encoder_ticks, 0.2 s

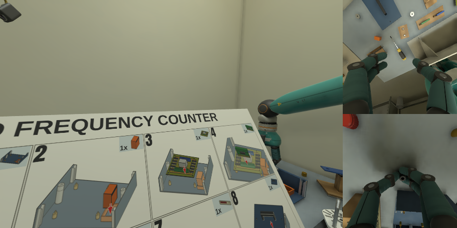R joints 70 71 -78 56 -79 71 -16, 514 -528 19, 0 0 -100, -97 -24 -1, 0, tips 0 -8 145, 12 7 146, -12 10 147. L joints 111 72 -75 104 -67 98 -62, 422 213 317, 0 1 -100, -50 -87 -1, 55, tips 0 37 145, 12 -36 147, -12 -36 147. Torso joints 481. Base. Camera 196 -27 279, 95 -29 -11, -29 -96 0
2847,2854,1156,2680,1148,2856,1865,0,0,-8,145,12,7,146,-12,10,147,3306,2863,1193,3232,1289,3166,1345,55,0,37,145,12,-36,147,-12,-36,147,481,0,0,2048

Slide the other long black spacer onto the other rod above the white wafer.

2847,2854,1156,2680,1148,2856,1865,0,0,-1,142,12,3,145,-12,4,144,3306,2864,1193,3232,1289,3166,1345,56,0,36,145,12,-35,147,-12,-35,147,481,0,0,2048
